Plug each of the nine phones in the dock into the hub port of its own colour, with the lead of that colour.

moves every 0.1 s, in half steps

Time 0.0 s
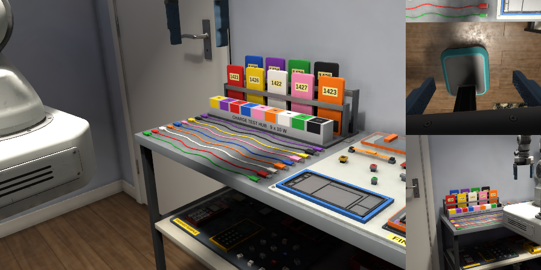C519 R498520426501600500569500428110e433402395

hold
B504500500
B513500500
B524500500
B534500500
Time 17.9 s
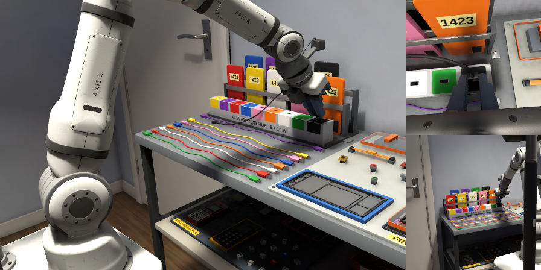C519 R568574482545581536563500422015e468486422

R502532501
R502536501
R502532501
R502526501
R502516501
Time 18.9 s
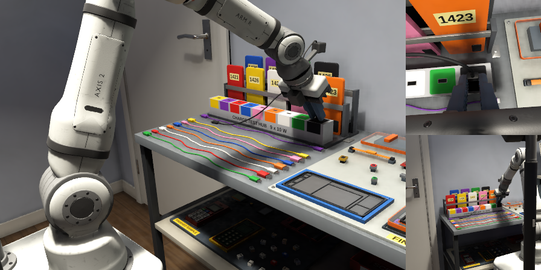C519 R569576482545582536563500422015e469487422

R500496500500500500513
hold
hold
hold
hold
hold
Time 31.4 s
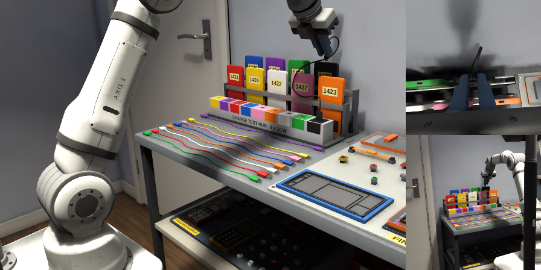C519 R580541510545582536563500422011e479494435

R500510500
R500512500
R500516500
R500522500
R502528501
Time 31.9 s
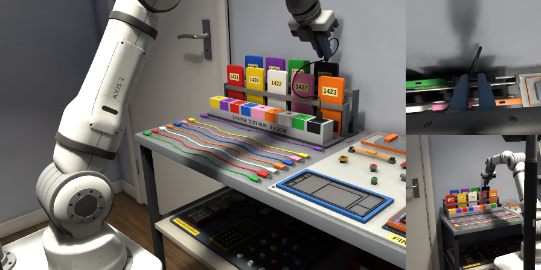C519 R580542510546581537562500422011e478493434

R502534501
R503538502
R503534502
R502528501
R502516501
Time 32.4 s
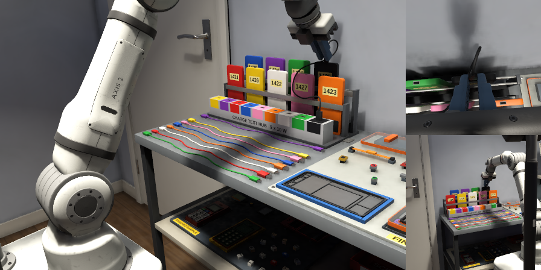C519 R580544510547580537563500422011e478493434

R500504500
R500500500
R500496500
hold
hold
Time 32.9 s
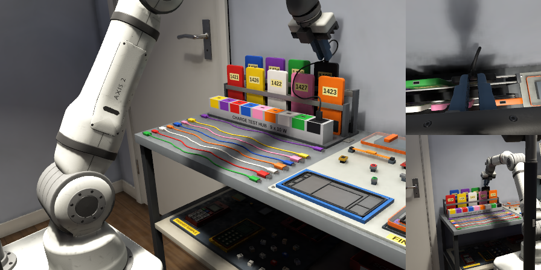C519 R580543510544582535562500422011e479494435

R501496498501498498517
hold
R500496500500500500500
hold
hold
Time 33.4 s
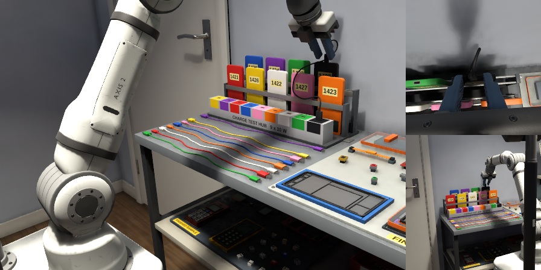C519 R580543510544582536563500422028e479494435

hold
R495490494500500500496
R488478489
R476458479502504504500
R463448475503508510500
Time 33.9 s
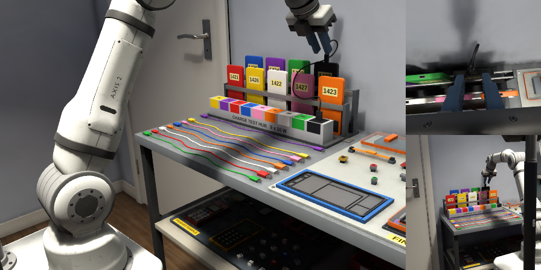C519 R577537507544583536561502421024e476492433

R450452470502512517500
R440468470502516524500
R433488473503520530500
R426500475503522532500
R423508476502524534500
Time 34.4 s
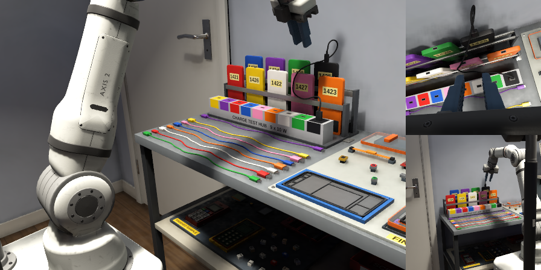C519 R561532500529590532546516413024e469488428

R424510478503524532500
R428518486503522532500
R430524498503522532500
R436534512502522534500
R441540526502524534500
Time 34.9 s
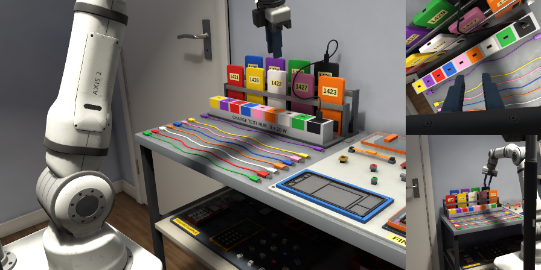C519 R543538499509595531521529406024e464486425

R443544533503524532500
R444546535503522532500
R442544534503522532500
R444546535503522532500
R443546533503524532500
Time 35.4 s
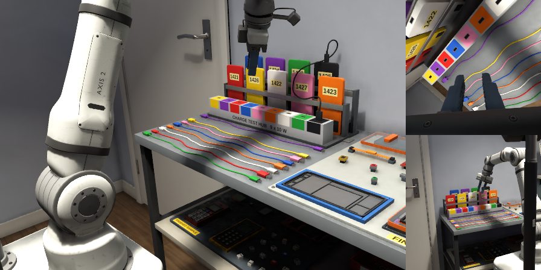C519 R528550508489593534492533406024e465487428

R443546533503524532500
R445546534505524534500
R444546535506522532500
R444544538505522531500
R444542538503522532500
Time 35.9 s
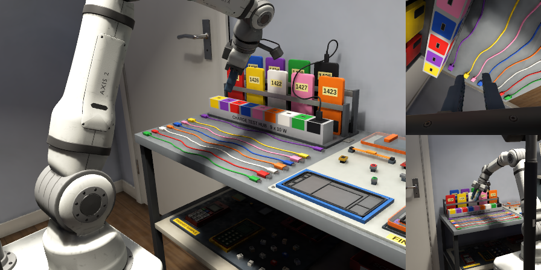C519 R514562518471586541464530412024e466488431

R446542542503524532500
R448540543503524532500
R448538546503524532500
R450540547505522534500
R447540548506522532500
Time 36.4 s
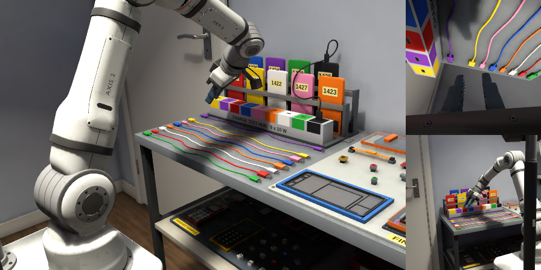C519 R502571528458575550442520421024e468490437

R450540547505524531500
R452540544503524530500
R460542540503522530500
R477542531504518528500
R494538518503516522500
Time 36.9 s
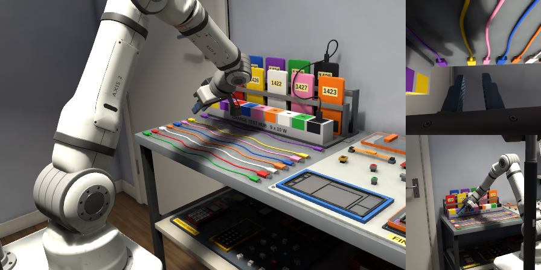C519 R491583539450560562424503436024e471494444

R503526510502510514500
R502514504
R502504501502502501500
hold
R500498500500500500500
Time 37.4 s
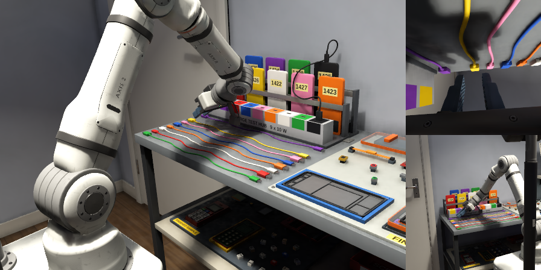C519 R492586540450557565421500439024e473496446

hold
hold
R491504508
R483508520
R475514531
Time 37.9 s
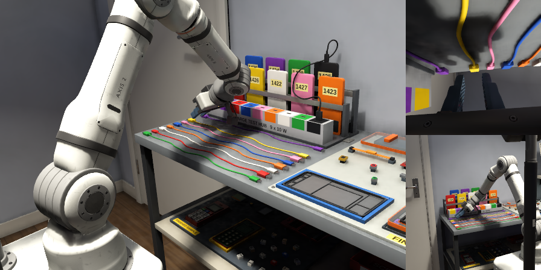C519 R490587543450557565421500438024e473497448

R474518535500498500500
R477520531
R486520519
R491516508
R495512504
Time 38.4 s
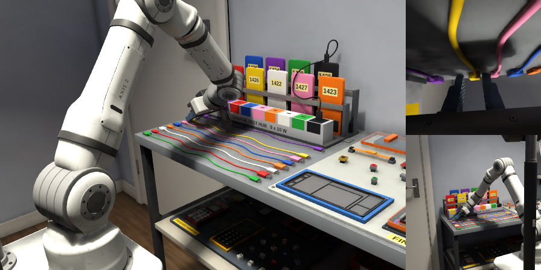C519 R486592548449557564422500438024e473499453

hold
R500504500
hold
R500504500500500500476
hold
hold
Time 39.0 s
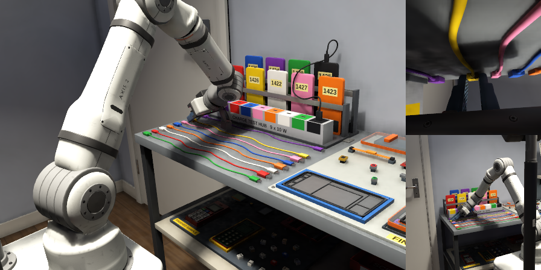C519 R486592549449557565422501438015e473500453

R497504498497500500500
hold
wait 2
R498496499498498499500
R498486499498496496500
R500472500498492489500
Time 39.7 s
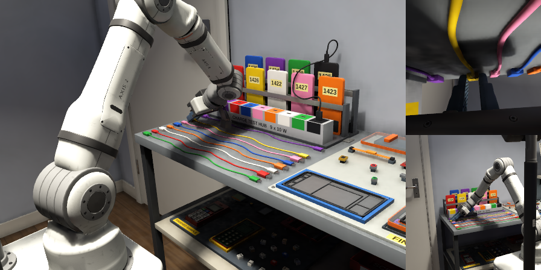C519 R485591548449558564422501437015e472499452

R503462500499488482500
R504458501498482476500
R504458501496478472500
R503458502495476469500
R503458502497478468500
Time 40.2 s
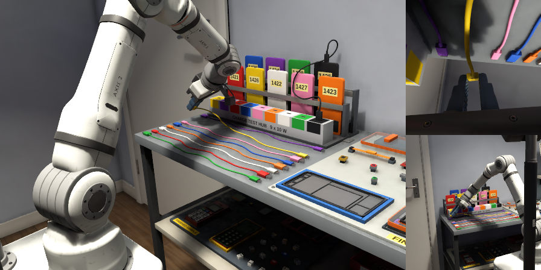C519 R486581549454570554435515425015e467495449

R504458501497478468500
R504458501497476468500
R504458501497476468500
R503458502497476468500
R504460501497478468500
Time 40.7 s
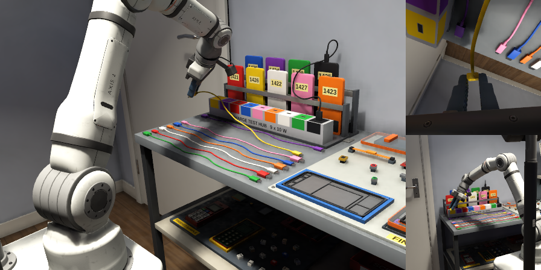C519 R487570549466583544458528414015e462493447

R506460502497478468500
R510460503497476468500
R515464504497476468500
R519466504497476468500
R520466503497478468500
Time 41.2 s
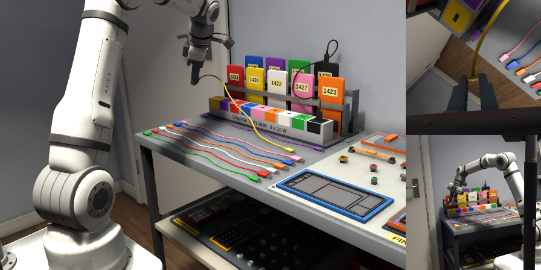C519 R490560550483592536485534407015e459492447

R522466504497478468500
R521466506497478468500
R522466504497476468500
R520470503497476468500
R522480504495476466500
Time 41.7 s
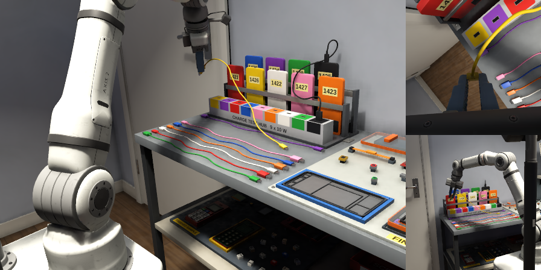C519 R496552550503595532514531406015e456491447

R522492507495478466500
R523508509497478468500
R523522509497478468500
R523528509497476468500
R523532509497476468500
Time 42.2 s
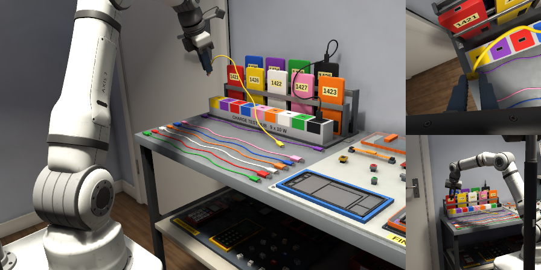C519 R502554553524592531540519411015e454491448

R523534509497478468500
R523536509495478469500
R520542510496478472500
R517550510499480474500
R511548508499486482500
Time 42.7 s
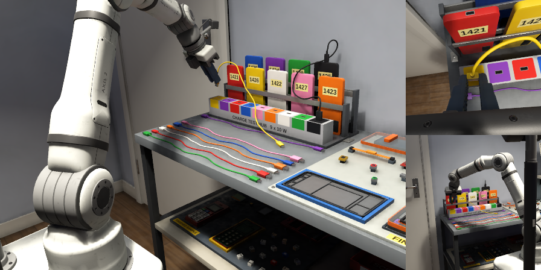C519 R507565555541584535560504420015e453492450

R508538506500492487500
R505522504
R503510502
hold
hold
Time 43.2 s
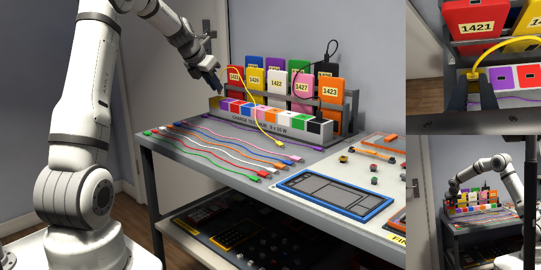C519 R508570556545582536563500422015e453493452

hold
hold
R498506499
R497512500
R497514500
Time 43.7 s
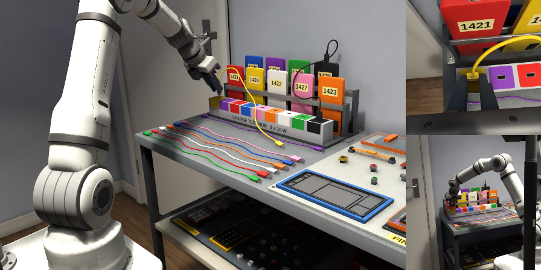C519 R508572556544582536563500422015e453493452

R499512502
R500510500
R500510500
R501510498
R501516498
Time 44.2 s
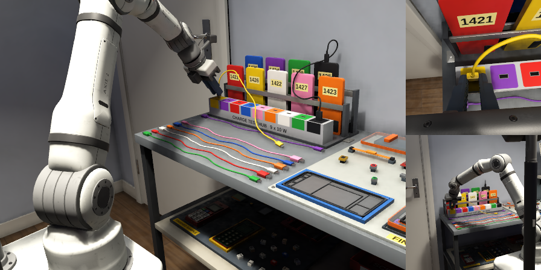C519 R508574557545582536563500422015e454494453

R500522500
R501528498
R503534500
R503538500
R503534500
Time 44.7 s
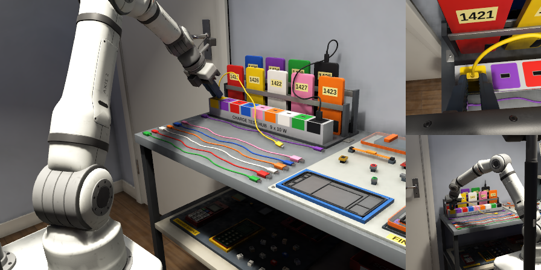C519 R508576557546581538563501422015e454494454

R503528500
R503518500
R501506498
R501500498
R501498498
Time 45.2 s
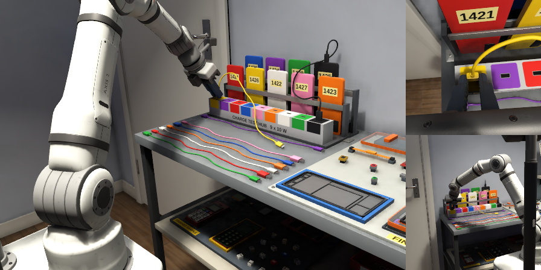C519 R508576557545582537563500422015e454494453

hold
hold
R500498497498500499513
hold
hold
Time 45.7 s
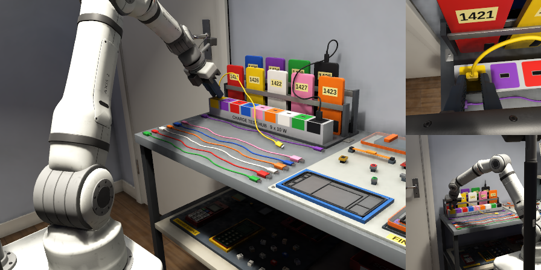C519 R508576556545582536563500422024e454494454

R500498500
hold
hold
hold
hold
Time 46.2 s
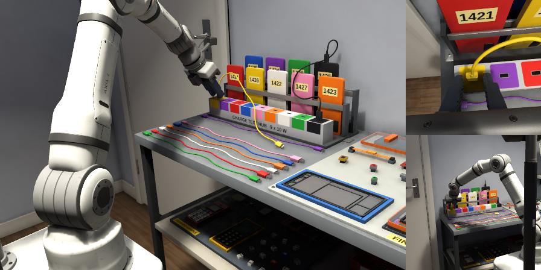C519 R508576556545582536563500422028e454494454

R495490496500500500497
R487478490
R477458481494496501500
R473448473489492502500
R479450464480486503500
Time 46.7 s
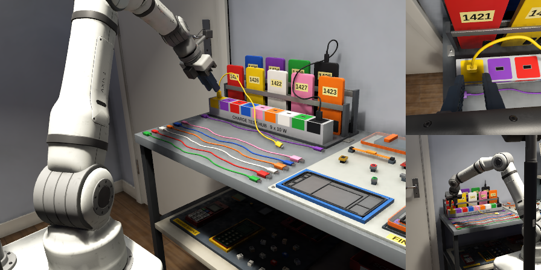C519 R504568553544583534565497424025e451491449

R489466457475482504500
R505486454469478505500
R516498452468478503500
R523506449468478503500
R523508449468478503500
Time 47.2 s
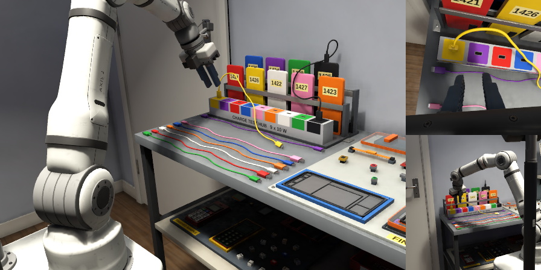C519 R505565541536591519578482440025e452490446

R521508448468478503500
R520506450468476503500
R520506450468476503500
R521508448468478503500
R520508450468478503500
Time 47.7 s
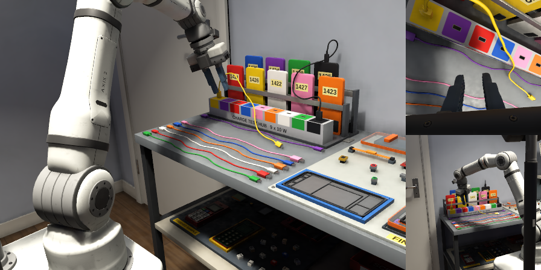C519 R511567528531595499589470464025e455490446

R523508449468478503500
R523506449468478503500
R521508451468478503500
R521508451469476502500
R523510452468476503500
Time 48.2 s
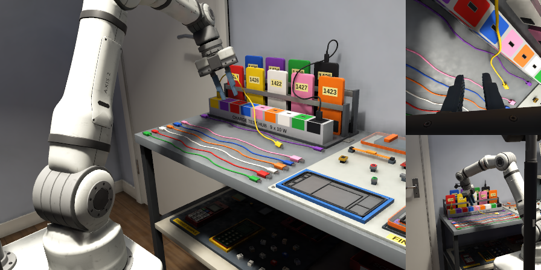C519 R516569516531593479594467492025e458492447

R525512453466478502500
R528516456466478502500
R529518457468478503500
R531518458468478503500
R531518458469478502500
